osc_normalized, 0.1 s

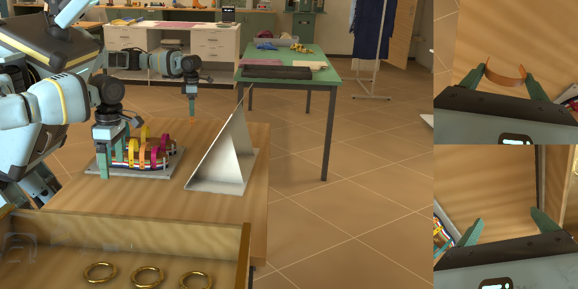R 398 -345 165, 0 0 -100, 0 -100 0, 101. L 462 473 85, 0 0 -100, 20 -98 0, 85. Base. Camera 803 -1374 636, -11 93 -35, 99 13 2

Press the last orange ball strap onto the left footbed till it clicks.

[0.000, 0.000, 0.000, 0.000, 0.000, 0.000, -0.84, -0.106, -0.085, 0.068, 0.002, 0.003, -0.018, -0.32, 0.000, 0.000, 0.000]
